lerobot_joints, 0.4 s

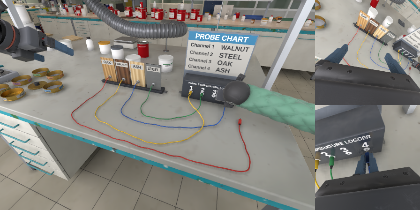R joints 77 41 -82 116 -148 82 78, 830 -100 954, 77 -3 -64, -4 -100 0, 11. L joints -7 71 51 142 74 -90 -128, 511 508 1213, 81 2 -59, 18 -96 22, 110. Torso joints 601. Camera 143 30 1376, 77 25 -59, 31 -95 0
{"right_j1.pos": 77.4, "right_j2.pos": 40.7, "right_j3.pos": -81.7, "right_j4.pos": 116.2, "right_j5.pos": -147.7, "right_j6.pos": 82.3, "right_j7.pos": 78.4, "right_grip.pos": 10, "left_j1.pos": -7.0, "left_j2.pos": 71.0, "left_j3.pos": 50.7, "left_j4.pos": 141.5, "left_j5.pos": 74.2, "left_j6.pos": -90.2, "left_j7.pos": -128.2, "left_grip.pos": 100, "t1.pos": 601.4}

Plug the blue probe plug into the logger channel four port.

{"right_j1.pos": 77.4, "right_j2.pos": 40.5, "right_j3.pos": -81.6, "right_j4.pos": 115.4, "right_j5.pos": -147.6, "right_j6.pos": 81.9, "right_j7.pos": 78.0, "right_grip.pos": 0, "left_j1.pos": -7.0, "left_j2.pos": 71.0, "left_j3.pos": 50.6, "left_j4.pos": 141.5, "left_j5.pos": 74.2, "left_j6.pos": -90.2, "left_j7.pos": -128.3, "left_grip.pos": 100, "t1.pos": 601.5}
